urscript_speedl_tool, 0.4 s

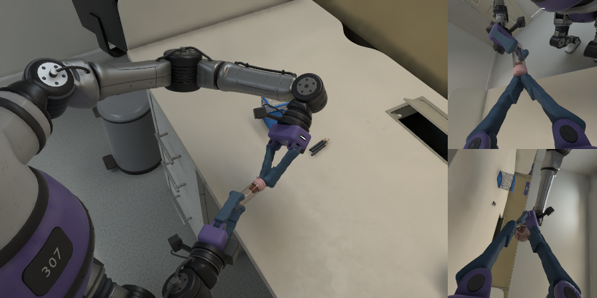R -18 729 560, 41 0 91, 0 -100 0, 23. L 49 727 620, -48 47 -74, -55 50 67, 0. Camera 1643, -4 71 70, 100 6 0

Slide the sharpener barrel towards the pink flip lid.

speedl(in_tool([0.000, 0.000, 0.000, 0.00, 0.00, 0.00]), a=5) # right
rq_move(255) # right
speedl(in_tool([-0.006, 0.001, -0.018, 0.01, 0.00, 0.00]), a=5) # left
rq_move(255) # left
